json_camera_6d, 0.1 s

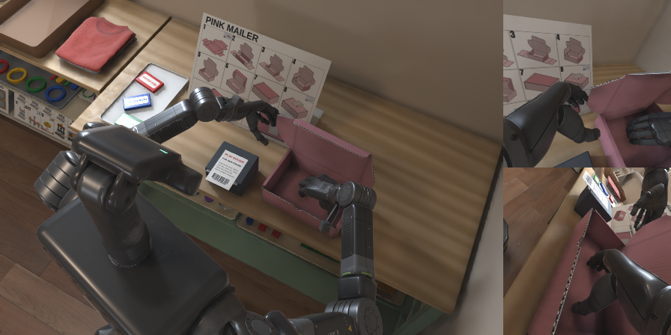R 187 103 1321, 10 41 91, -75 -57 34, 85, tips 14 -4 124, 20 95 125, 4 96 125, -12 97 122, -28 97 106. L 57 -102 1306, 59 70 40, -54 71 -46, 62, tips 15 -8 125, 21 -85 126, 4 -86 125, -12 -86 121, -26 -84 111. Base. Camera 1924, 1 -54 -84
{"right": {"position": [0.187, 0.103, 1.321], "rotation": [-0.658, 0.711, -0.248, -0.747, -0.573, 0.336], "gripper": 0.085, "thumb": [0.014, -0.004, 0.124], "index": [0.020, 0.095, 0.125], "middle": [0.004, 0.096, 0.125], "ring": [-0.012, 0.097, 0.122], "little": [-0.028, 0.097, 0.106]}, "left": {"position": [0.057, -0.102, 1.306], "rotation": [0.606, -0.057, -0.794, -0.537, 0.707, -0.460], "gripper": 0.062, "thumb": [0.015, -0.008, 0.125], "index": [0.021, -0.085, 0.126], "middle": [0.004, -0.086, 0.125], "ring": [-0.012, -0.086, 0.121], "little": [-0.026, -0.084, 0.111]}, "base": [0.000, 0.000, 0.000]}

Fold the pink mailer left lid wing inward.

{"right": {"position": [0.188, 0.112, 1.330], "rotation": [-0.656, 0.711, -0.255, -0.749, -0.570, 0.338], "gripper": 0.082, "thumb": [0.015, -0.002, 0.124], "index": [0.021, 0.095, 0.126], "middle": [0.004, 0.095, 0.125], "ring": [-0.012, 0.096, 0.122], "little": [-0.028, 0.096, 0.106]}, "left": {"position": [0.056, -0.078, 1.299], "rotation": [0.570, -0.008, -0.821, -0.608, 0.668, -0.429], "gripper": 0.063, "thumb": [0.015, -0.008, 0.125], "index": [0.021, -0.085, 0.126], "middle": [0.004, -0.086, 0.126], "ring": [-0.012, -0.086, 0.121], "little": [-0.027, -0.088, 0.109]}, "base": [0.000, 0.000, 0.000]}
